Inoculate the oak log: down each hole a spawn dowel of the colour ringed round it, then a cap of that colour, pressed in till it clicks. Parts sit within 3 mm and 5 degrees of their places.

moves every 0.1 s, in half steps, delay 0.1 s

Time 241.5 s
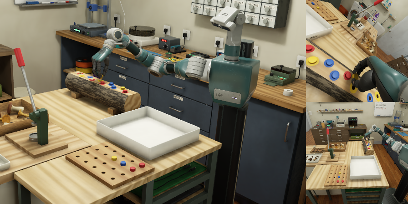C520 R443660780500600500435500424014t515532624i524560625m507562625r490541558l478542552e520657823

R499514518
hold
hold
hold
R501498496
hold
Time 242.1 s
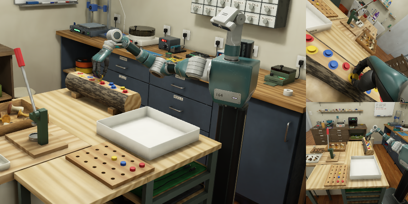C520 R442662786500600500435500424014t515532624i524560625m507562625r490541558l478542552e521658824

R500498494
Ri500499500m499494498r500501500
hold
hold
R502506499
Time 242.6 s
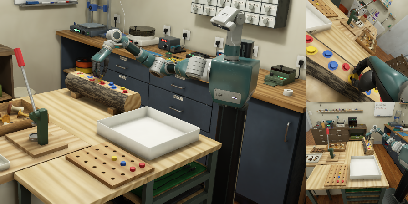C520 R442662786500600500435500424014t515532624i524560625m506562625r490542558l478542552e521658824

R502512499
R501516498
R501516498t500505499m500496499
R501516498t500502500i500499500m500499500
R502514499t500499500i500501500m500501500
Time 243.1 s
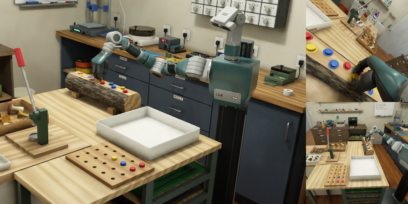C520 R442666786500600500435500424014t515532624i524560625m506562625r490542558l478542552e522659824

R502510499t500499500i500502500
Rt500498500i500503500m500502500
Rt500498500i500503500m500503500
R501496498t500494500i500507500m500506500r500499501l500499501
R501484498t500493500i500509500m500507500r500500503l501498503
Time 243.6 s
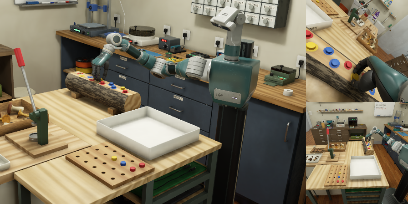C520 R442667786500600500435500424020t515529624i524563625m506565625r490542558l478542552e523660825

R504472501r500500504l500499502
R513474512r500500504l501498503
R522484523r500500503l501498503
R522494523
R515500515r500500502l500500502
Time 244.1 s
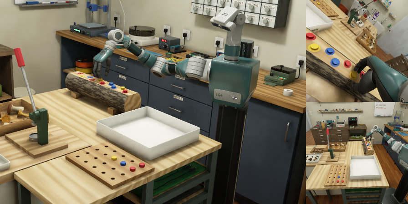C520 R445663789499600500435500424033t515523624i524571625m506571626r490542563l479539557e524659825

Rr500500502
Rl500500501
Rr500499501l500500502
Rr500499501
R502500499
R502508499
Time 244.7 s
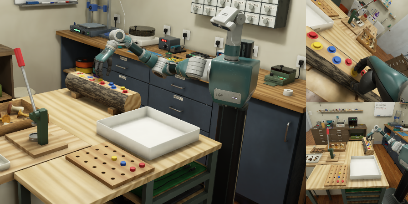C520 R446663790500600500435500424034t515523624i524571625m506571626r490541565l478538559e525659826

R502518499e501514496
R504524499
R506530502
R505540504
R507548506
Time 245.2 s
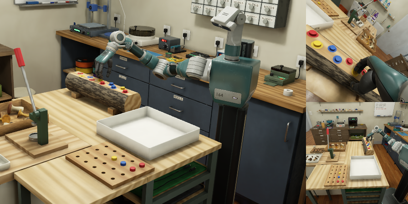C520 R446665790498600499435498424033t515523624i523571625m506571625r490541566l478539560e526662826

R507550506
Ri501501502m501502502
hold
Ri501501503m502502503
R505544506m502503503
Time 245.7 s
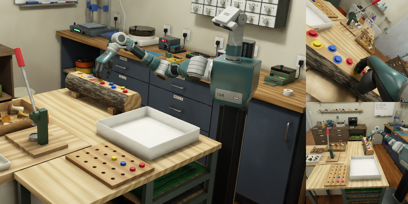C520 R446666790494600496435494424032t515523624i523571624m506570624r490541566l478539560e527663826

R503530503i501502503
R499514502m501504503
R500494500
R503474490i501502501
R515470456
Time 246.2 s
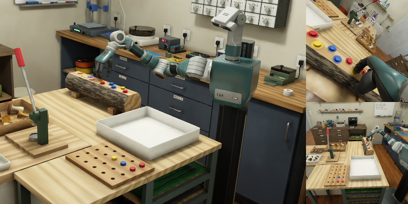C520 R446664791499600499435498424035t515523624i524572627m507573627r490541566l478539560e526661826

R530472417i500499499m499499499e482494491
R539484395502498499500m499498498
R537490388
R537494388500498500500
R538496390e473492484
